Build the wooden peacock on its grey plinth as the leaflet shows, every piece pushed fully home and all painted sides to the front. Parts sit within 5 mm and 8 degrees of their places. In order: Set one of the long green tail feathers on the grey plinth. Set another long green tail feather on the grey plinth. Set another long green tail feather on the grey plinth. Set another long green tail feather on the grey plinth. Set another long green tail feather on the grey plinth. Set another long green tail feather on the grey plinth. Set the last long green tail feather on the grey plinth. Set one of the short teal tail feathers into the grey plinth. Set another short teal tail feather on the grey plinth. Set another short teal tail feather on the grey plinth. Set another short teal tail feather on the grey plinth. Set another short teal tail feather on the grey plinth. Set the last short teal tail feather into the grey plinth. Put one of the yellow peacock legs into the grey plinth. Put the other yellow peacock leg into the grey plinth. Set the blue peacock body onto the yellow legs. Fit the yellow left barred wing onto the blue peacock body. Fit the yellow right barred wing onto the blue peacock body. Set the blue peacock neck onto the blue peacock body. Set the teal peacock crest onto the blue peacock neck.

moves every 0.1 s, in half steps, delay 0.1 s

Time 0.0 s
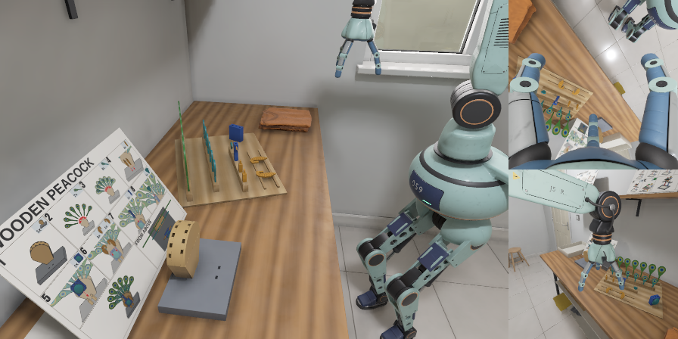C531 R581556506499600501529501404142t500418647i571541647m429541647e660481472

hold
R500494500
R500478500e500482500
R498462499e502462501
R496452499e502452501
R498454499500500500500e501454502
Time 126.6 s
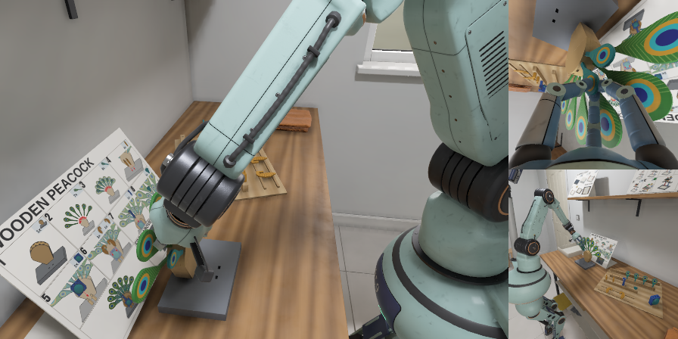C531 R467592354466578553406467489000t500490645i504506646m495505646e545483343

hold
R499504504
hold
hold
R500500500
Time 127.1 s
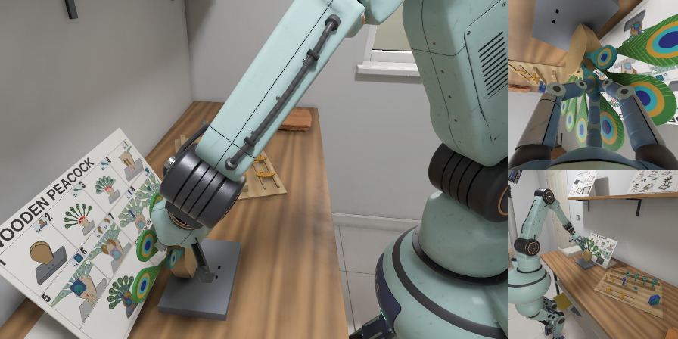C531 R467593354466578553406467489000t500491645i504506646m495506646e545483343

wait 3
R500500500
hold
Ri470479469m530480470
Rm529480470
R500500500500500500500i471479470m528480470
R499502502t500518489i480483479m520484479
R497504503t500501497i500495493m500495493
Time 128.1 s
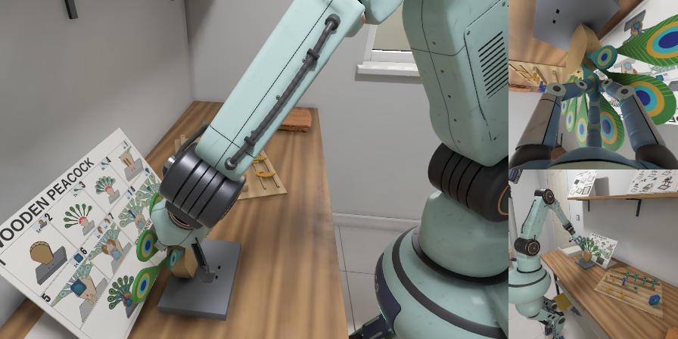C531 R467593354466578553406467489000t500491645i504506646m494506646e545483343

Rt500488501i518504500m484505500
Rt500485502i521506502m480506502
Rt500485503i521506504m481507504
R502500501t500493501i510504502m491504502
Rt500499500i501501500m499501500
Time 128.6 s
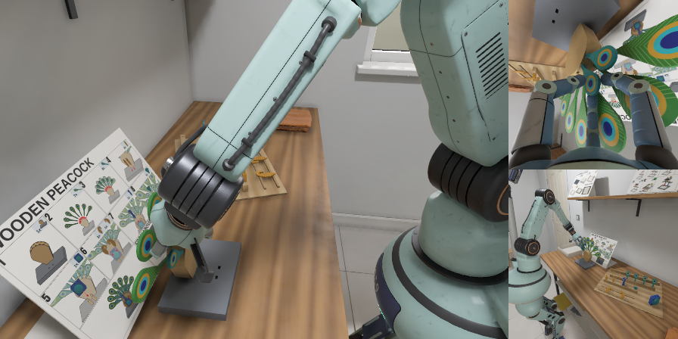C531 R467593354466578553406467489037t500475647i525512647m476512647e545483343

Ri497500500m503500500
hold
Rt500501500i497500500
hold
Rm501500500
R502492494m501500500
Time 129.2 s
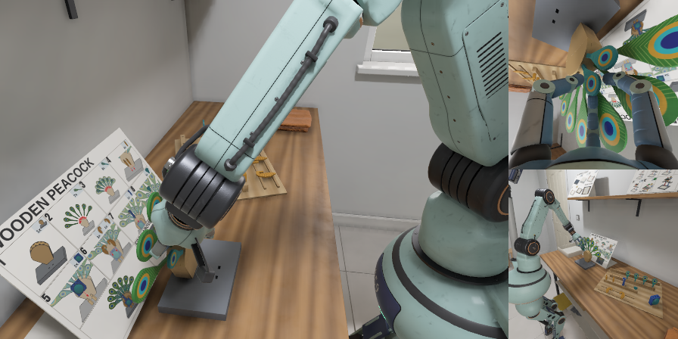C531 R467593354466578553406467489033t500476646i522512647m478512647e545483343

R508484488i499500500m502500500
R517470478m501500500
R528458471
R544460471
R557474477
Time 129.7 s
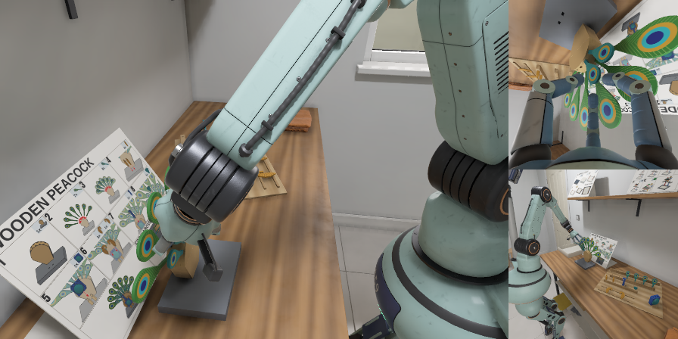C531 R474585348466578553406467488032t500476646i521512647m479512647e553478343

R541488487
R516496496
hold
hold
hold
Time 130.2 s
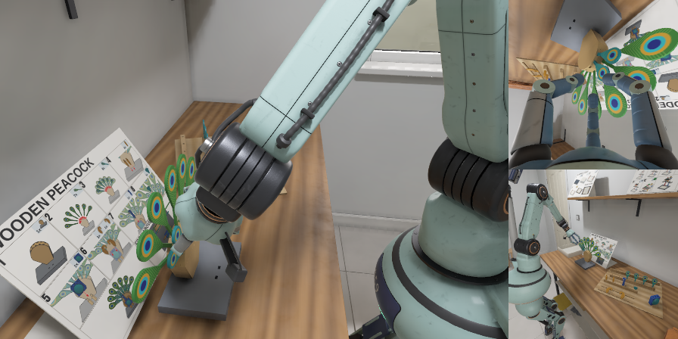C531 R479583347466578553406467489032t500476646i521512647m479512647e557476343

hold
B500498500
B500495500
B500491500
B499487500
B499483500
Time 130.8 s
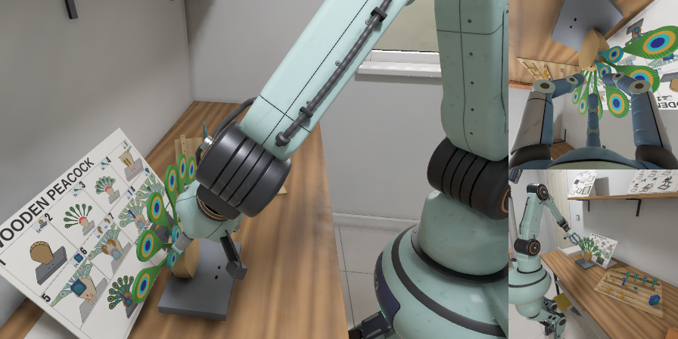C531 R479584349466578553406467489032t500476646i521512647m479512647e557476347

B499480500
B500477500
B499474500
B499472500
B499469500
